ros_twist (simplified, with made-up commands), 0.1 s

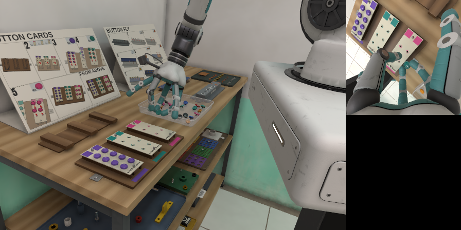R 389 -310 83, 28 37 -89, -53 -71 -46, 29, tips 0 -19 145, 103 -34 137, 15 18 147, -17 19 147, -104 -34 136. Base. Camera 264 410 393, 9 -91 -41, -99 -13 8

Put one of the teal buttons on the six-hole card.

twist: {linear: {x: 0.022, y: 0.236, z: -0.002}, angular: {x: 0.17, y: -0.11, z: -0.37}}
gripper: {position: 0.026}
thumb: {thumb_x: 0.000, thumb_y: 0.000, thumb_z: 0.000}
index: {index_x: 0.000, index_y: 0.000, index_z: 0.000}
middle: {middle_x: 0.000, middle_y: 0.000, middle_z: 0.000}
ring: {ring_x: 0.000, ring_y: 0.000, ring_z: 0.000}
little: {little_x: 0.000, little_y: 0.000, little_z: 0.000}
cmd_vel: {linear: {x: 0.000, y: 0.000}, angular: {z: 0.00}}
